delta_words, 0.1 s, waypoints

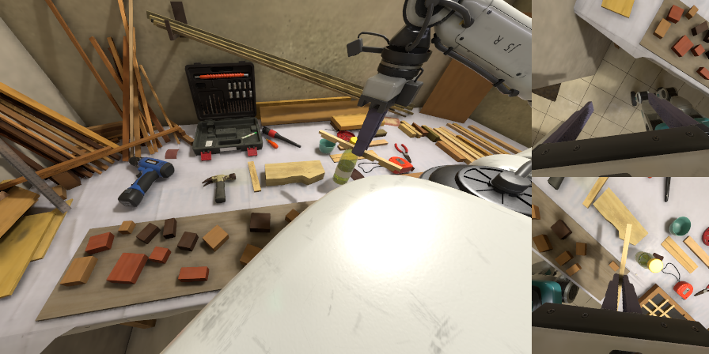R 231 260 354, 0 100 0, 73 0 69, 9. L -415 238 -145, 0 100 0, 68 0 73, 128. Base. Camera 464, 0 71 70, 100 0 0

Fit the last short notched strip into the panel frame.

R right 51 up 5 away 5 cw 4 close 9 L right 1 near 1 tipaway 0 B500500500
